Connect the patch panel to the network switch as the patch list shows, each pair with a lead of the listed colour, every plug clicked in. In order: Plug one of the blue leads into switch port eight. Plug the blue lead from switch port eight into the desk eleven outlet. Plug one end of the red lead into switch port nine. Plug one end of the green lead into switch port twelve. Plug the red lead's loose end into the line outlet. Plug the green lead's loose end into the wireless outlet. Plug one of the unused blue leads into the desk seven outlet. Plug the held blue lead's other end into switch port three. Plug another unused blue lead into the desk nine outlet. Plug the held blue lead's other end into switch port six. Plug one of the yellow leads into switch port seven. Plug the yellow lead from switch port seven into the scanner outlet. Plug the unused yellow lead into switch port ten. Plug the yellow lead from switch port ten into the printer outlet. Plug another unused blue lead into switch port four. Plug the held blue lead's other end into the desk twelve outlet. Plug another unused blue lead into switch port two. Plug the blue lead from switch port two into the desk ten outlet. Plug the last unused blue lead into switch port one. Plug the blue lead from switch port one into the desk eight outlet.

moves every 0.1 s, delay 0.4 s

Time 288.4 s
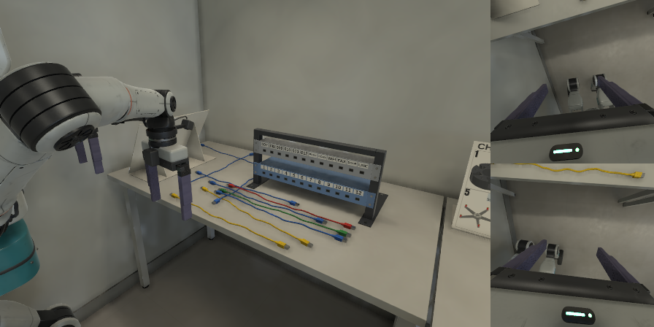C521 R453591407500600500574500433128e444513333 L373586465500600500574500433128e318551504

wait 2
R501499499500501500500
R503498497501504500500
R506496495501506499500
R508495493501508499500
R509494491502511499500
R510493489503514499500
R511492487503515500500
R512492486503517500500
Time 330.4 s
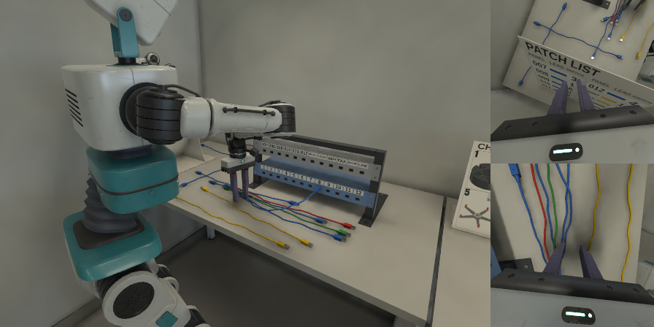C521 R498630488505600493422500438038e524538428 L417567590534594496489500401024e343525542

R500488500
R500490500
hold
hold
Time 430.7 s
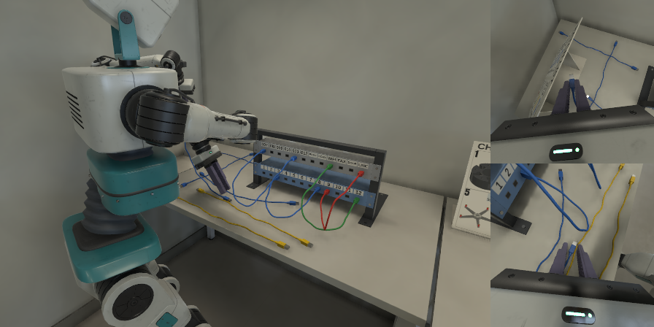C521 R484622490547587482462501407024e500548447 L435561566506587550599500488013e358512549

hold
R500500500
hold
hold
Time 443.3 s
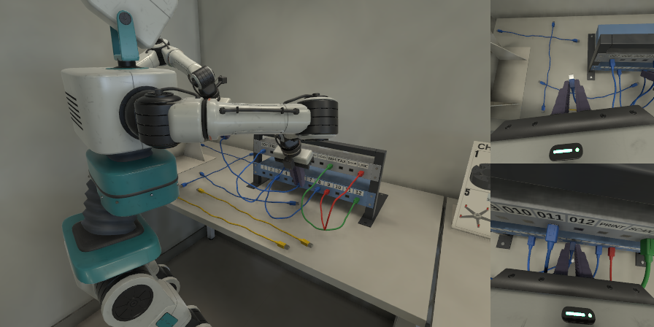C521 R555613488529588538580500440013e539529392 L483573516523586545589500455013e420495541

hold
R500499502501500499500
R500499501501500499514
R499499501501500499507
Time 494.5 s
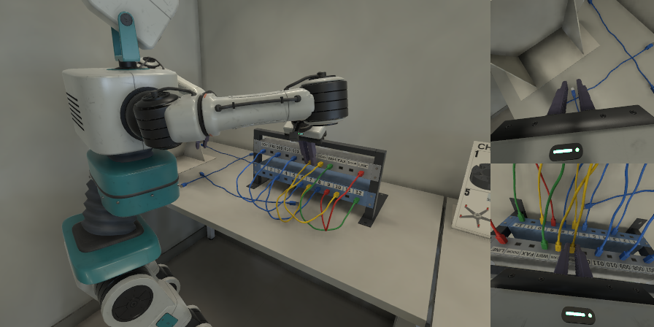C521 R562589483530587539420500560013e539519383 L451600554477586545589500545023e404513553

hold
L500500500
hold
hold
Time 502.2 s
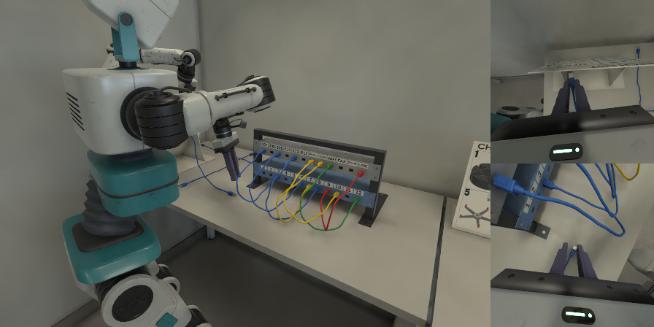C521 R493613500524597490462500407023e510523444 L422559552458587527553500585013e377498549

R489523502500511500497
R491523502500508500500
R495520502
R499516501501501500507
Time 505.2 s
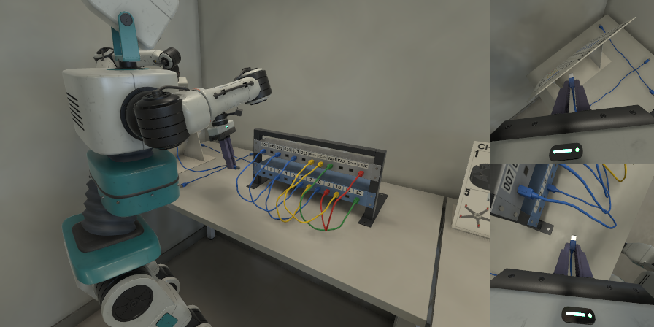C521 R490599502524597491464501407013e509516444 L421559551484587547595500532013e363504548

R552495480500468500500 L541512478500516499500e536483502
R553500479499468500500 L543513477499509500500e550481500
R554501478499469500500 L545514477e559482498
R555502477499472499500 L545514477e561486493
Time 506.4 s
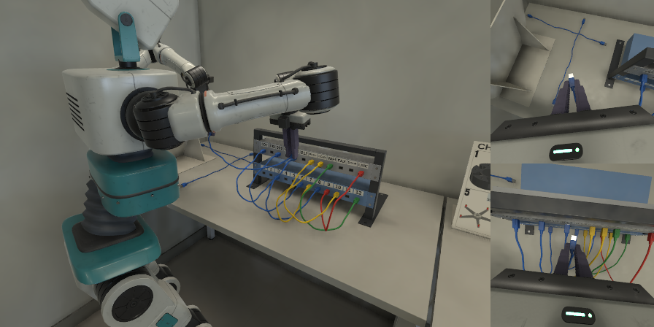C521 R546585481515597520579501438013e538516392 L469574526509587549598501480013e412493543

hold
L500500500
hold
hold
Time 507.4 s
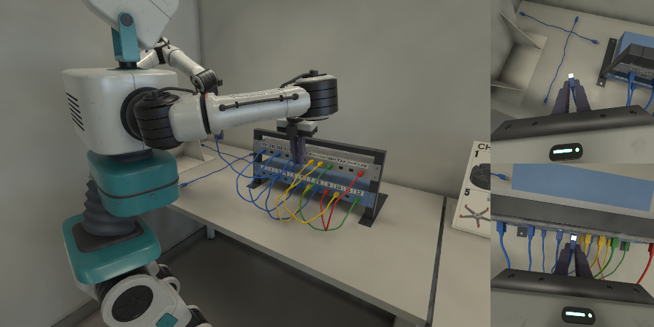C521 R551590483516597521580500440013e538519395 L476576522510587549598500480013e420494540

R504500505
R504500505
R505500506 L500500500500501500500
R505500506
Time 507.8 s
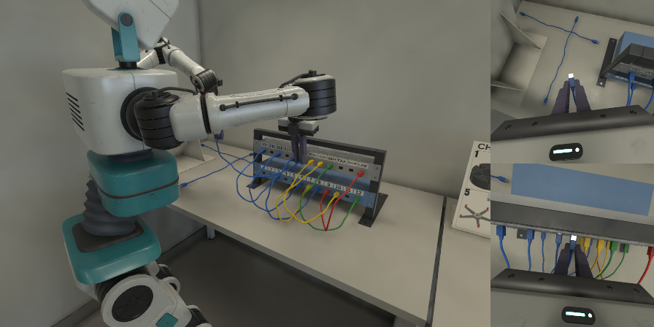C521 R553589485515597520580500440013e538519396 L476576522510587549598500480013e420494540

R505500506
R506500507 L501501501
R506500507
R505500506
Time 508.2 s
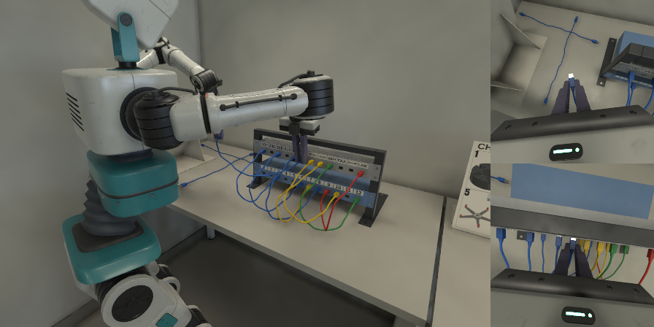C521 R554589486515597520580500440013e537519398 L476576522510587549598500479013e420494540

R506500508
R507500509
R501501501500500500500
R501501501502500499500
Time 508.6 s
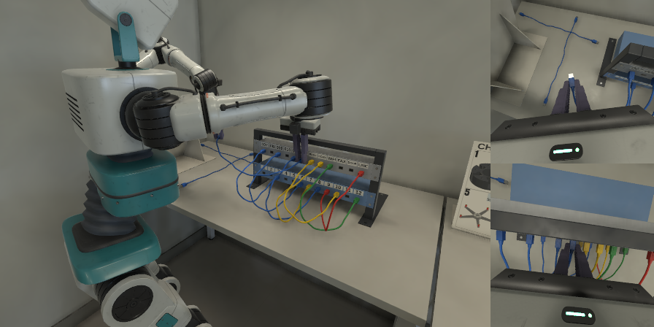C521 R554589487515597519580500440013e537519400 L476576522510587549598500479013e420494540

hold
hold
hold
hold
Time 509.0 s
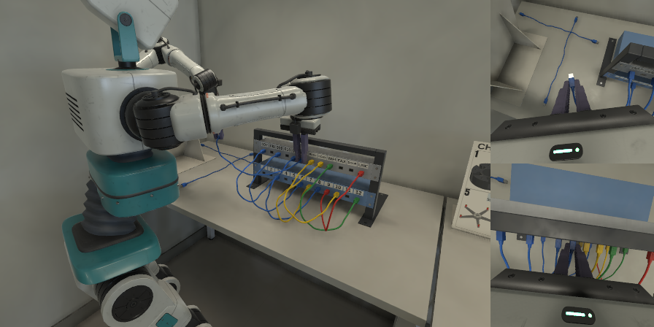C521 R554589487514597519580500439013e537519401 L476576522510587549598500479013e420494540

R501499501501499499500
R501499500501499499515
R500499500501500500507
hold
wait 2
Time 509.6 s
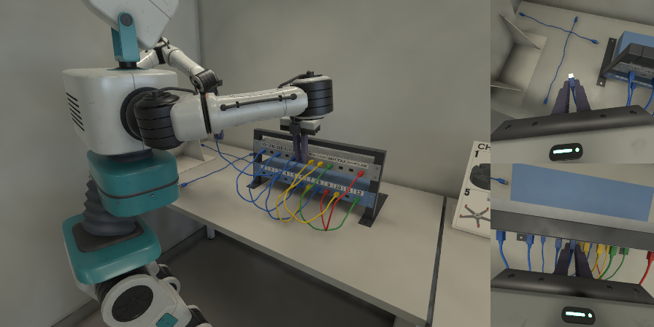C521 R554590487515597520580500440013e537519399 L476576522510587549598500479013e420494540

hold
R500499500 L502500498
R499488498 L509500490
R499476493 L519500480500501500500
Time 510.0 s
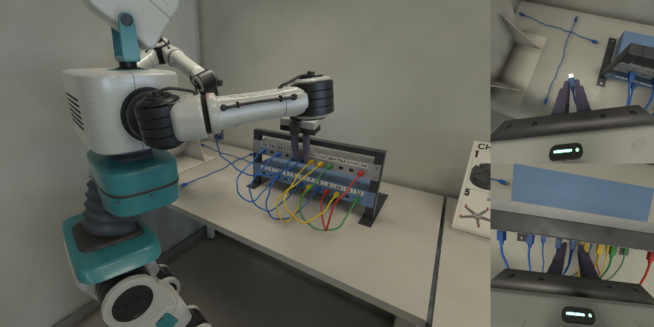C521 R554589487515597521580500440020e537519399 L476576522510587549598500479013e420494540

R502471478500504500500 L531500469500505500500
R506473462500508500500 L539501461500509500500
R514478452500511500500 L543501458500512499500
R520482448499514500500 L545501458500513499500
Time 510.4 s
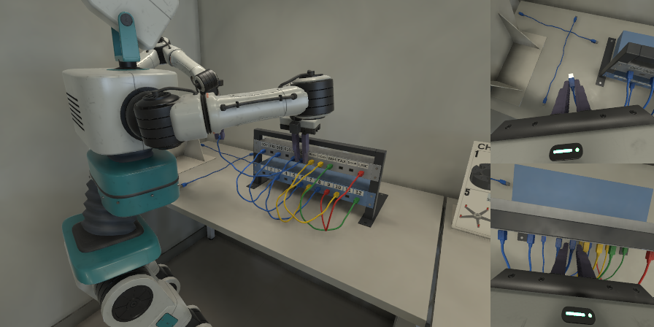C521 R554587487515597521580500440020e537518398 L478576520510587549598500479013e422494539

R524484448499516500500 L546502459500514499500e530505468
R525484449500516501500 L548503461499515499500e527506468
R524485451500514501500 L552503471499514499500
R523485455499513500503 L555505483500513499500
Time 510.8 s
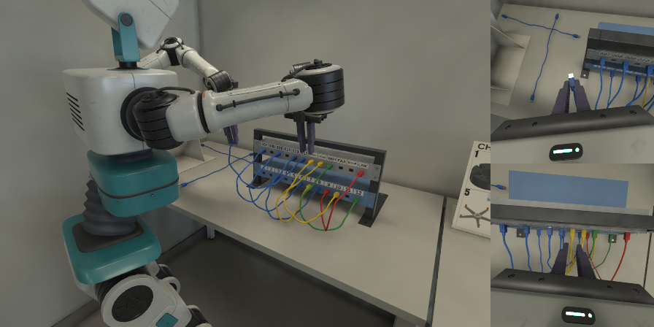C521 R557575472518596520573500432020e538514385 L494576504515587547595501468013e438495527

R518489464499509500500 L553513500500511499500
R513492475499505500500 L547523512500508498500
R507496487 L530539513
L513552508
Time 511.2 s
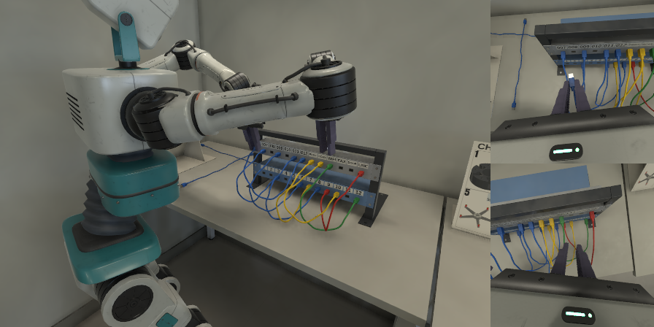C521 R568568450521596515555501417020e536513367 L515578488524587543586501449013e451499513

L505557505
L503554505
L504541507
L505526508
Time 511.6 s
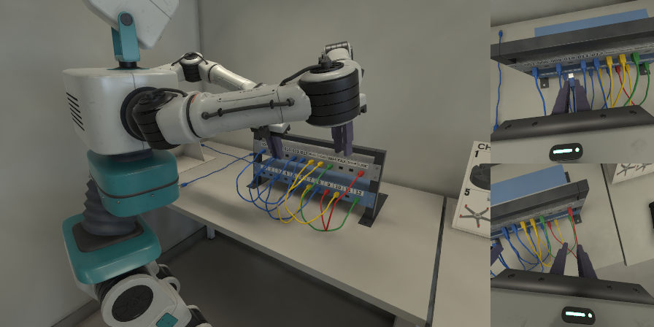C521 R573564438523597513548500412023e534513360 L534588489529587540580501440013e457510507

L503513506
L501504503
hold
hold
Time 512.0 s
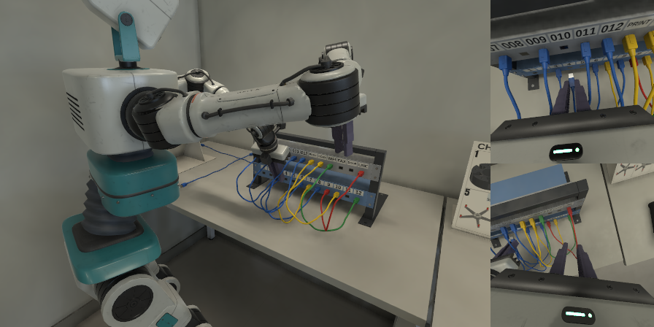C521 R574564438523597512547500412023e534513360 L536611492530586540580500440013e460523506

hold
L501500501
L503500502
L503500503
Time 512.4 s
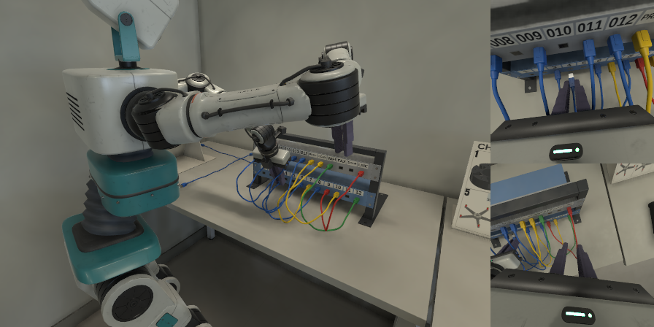C521 R573564438523597512547500412023e534513360 L537614493530586540580500440013e460525506

L503500504
L504500505
L504500505
L503500504
L503499504
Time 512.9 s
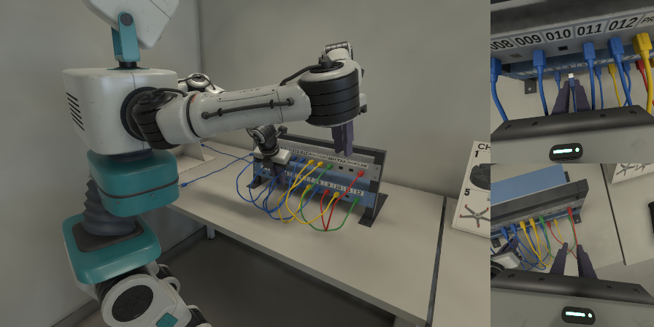C521 R573564438523597512547500412023e534513360 L538614494530587540580500440013e460525505

L504499505
R500500500 L505499506
L506500506
L505500506
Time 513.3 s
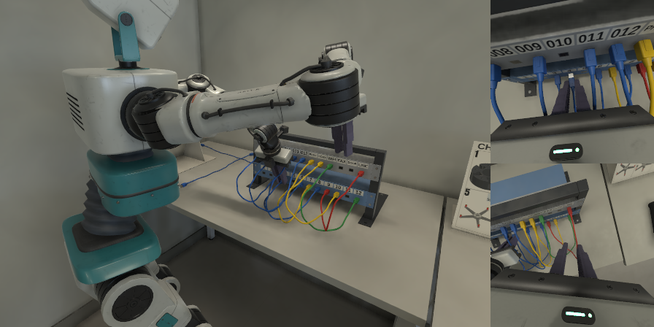C521 R573564438523597512548500412023e534513360 L539614496530587540580500440013e460526506

L506500507
L506500508
L507500508
L508500509
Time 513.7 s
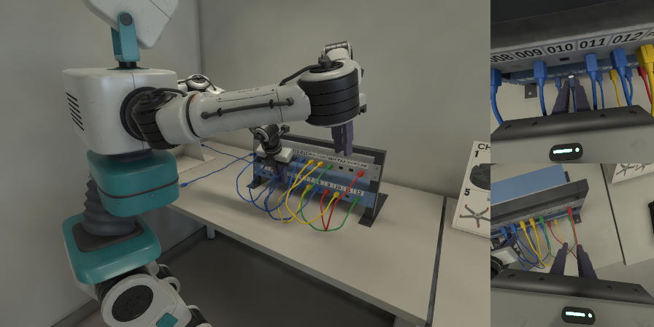C521 R573564438523597512548500412023e534513360 L540614497529587540580500440013e460527505

L507500509
L507500509
L508500510
L509500511
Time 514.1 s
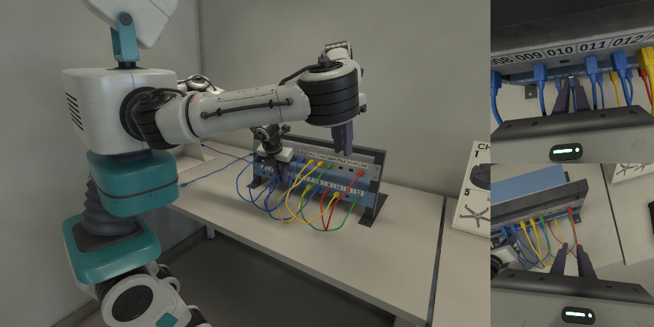C521 R573564438523597512548500412023e534513360 L541614498529587539580500440013e460527505

L501501501501500499500
hold
hold
hold
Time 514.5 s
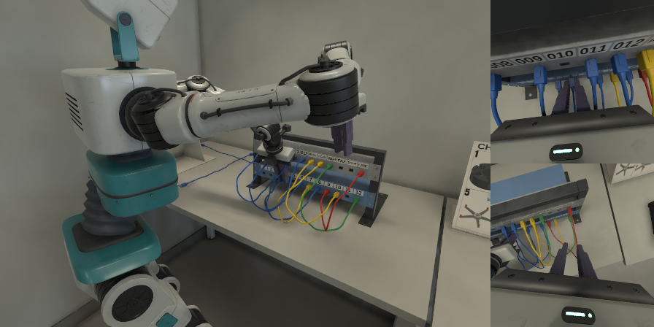C521 R573564438523597512547500412023e534513360 L541614498528588539580501440013e460527505

hold
hold
L501500500501500499500
L501500499501500499515
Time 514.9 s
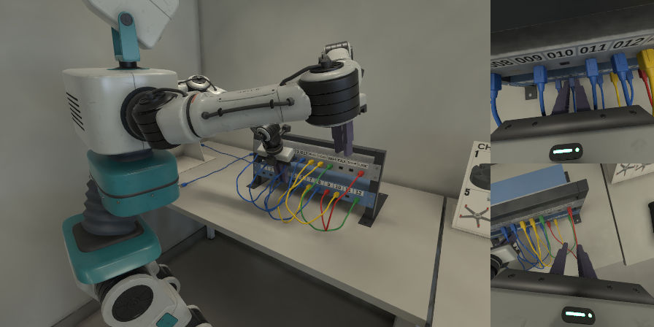C521 R573564438523597512547500412023e534513360 L541614498529587539580500440013e460527505

L500500499500500499507
hold
hold
hold
hold
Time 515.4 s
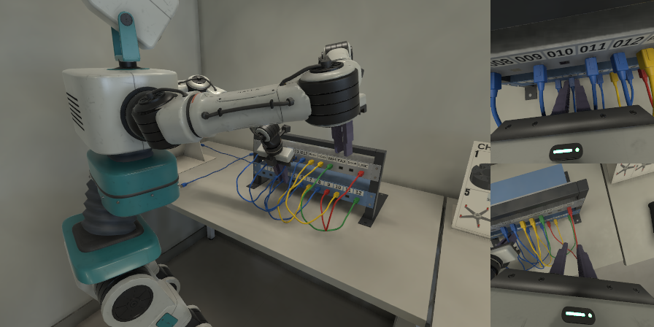C521 R573564438523597512548500412023e534513360 L541614498529587540580500440013e460527505

L500498500
L500486500
L500472500
L499457500
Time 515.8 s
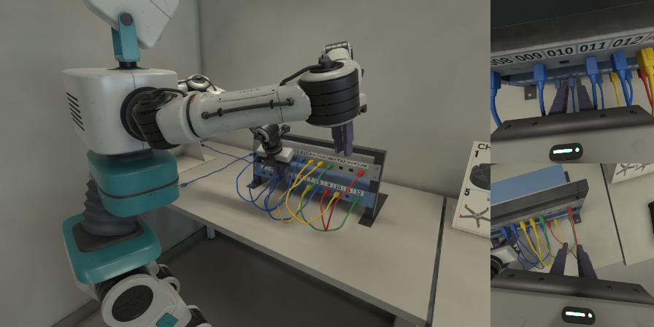C521 R573564438523597512547500412023e534513360 L541614498530587540580500440020e460527506

L497447498
L494443495
L487447493499500501500
L470463488496500503500
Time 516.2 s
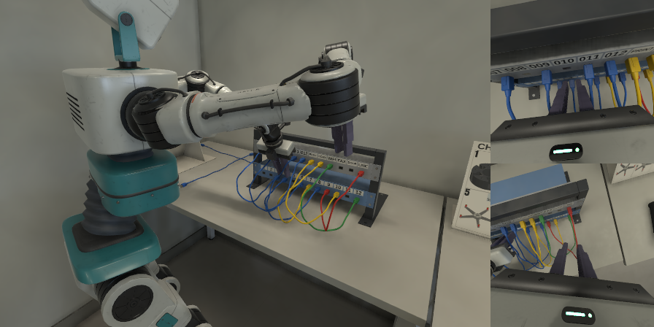C521 R573564438523597512548500412023e534513360 L541605498530587540580500440020e460523507

L453481484494500506500
L443493488492500507500
L440500496490500508503
L440504507488500510500
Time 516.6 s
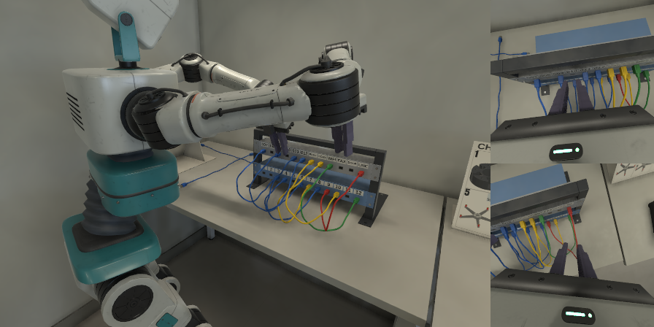C521 R573564438523597512548500412023e534513360 L536581495530587538580499440020e456509510

L442506517487500511500
L444507524486500512500
L446507526486500512500e454511538
L446508528486500512500e452512533
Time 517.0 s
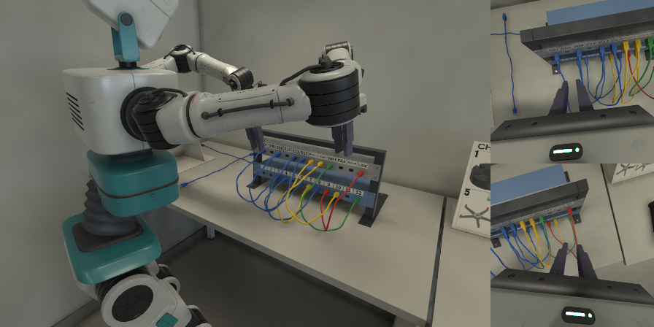C521 R573564438523597512548500412023e534513360 L511578492521594526579499439020e445501523

L446507528485500512500
L446508528485500513500
L446510528486500513500
L449516528486500512500
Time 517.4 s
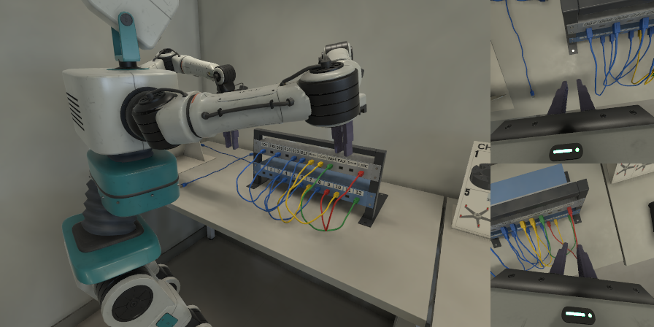C521 R573564438523597512548500412023e534513360 L487581502506600507579499439023e426505541

L453525526487500511500e464519509
L460536523488500511500
L467544519489500510500
L474548515491501508500
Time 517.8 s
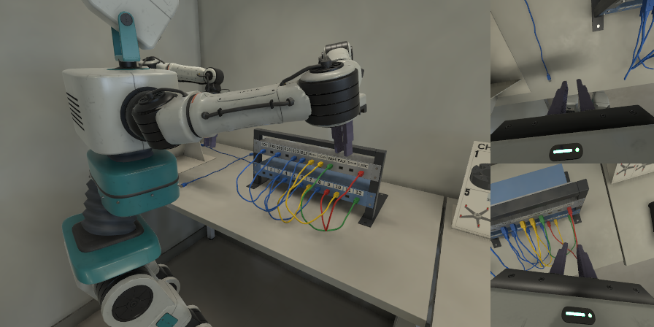C521 R573564438523597512548500412023e534513360 L464584515489598485579499438023e404512552

L479547513493501506500
L485538510495500505500
L490527507497500503500
L495514504499500501500
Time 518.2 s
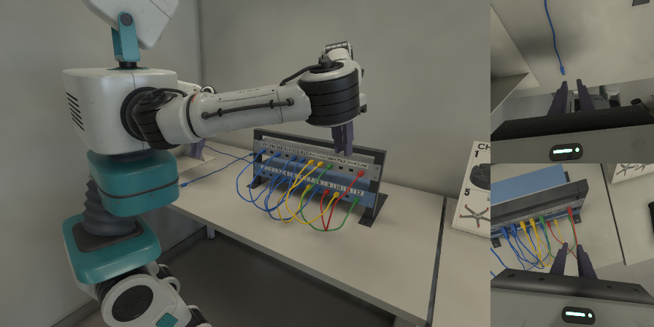C521 R573564438523597512548500412023e534513360 L448601524475591467579500438023e392522556

hold
L500500500
hold
hold
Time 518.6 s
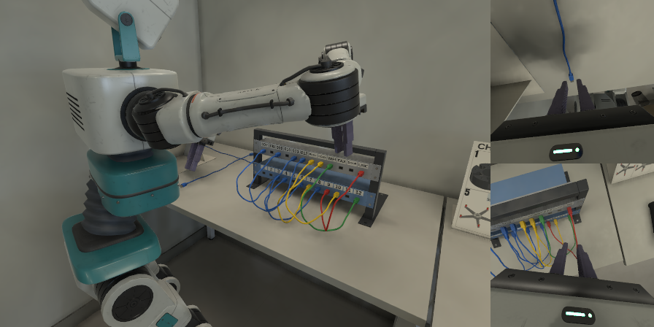C521 R573564438523597512547500412023e534513360 L442615528469586460578500438023e392531556

L497508495
L493516490500499500500
L490522488e497504500
L490524488500499500500e497505500
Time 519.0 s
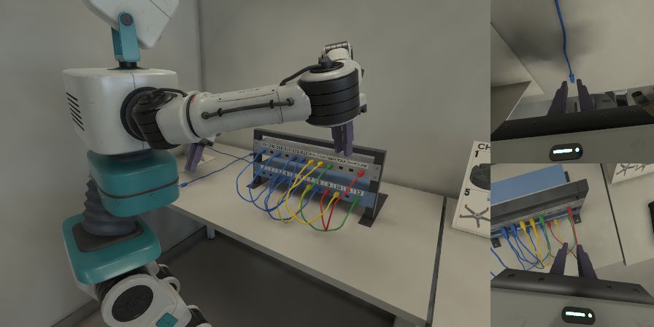C521 R573564438523597512547500412023e534513360 L441616528469587461578500438023e392532556

L493523491
L495519494
L498511497
hold
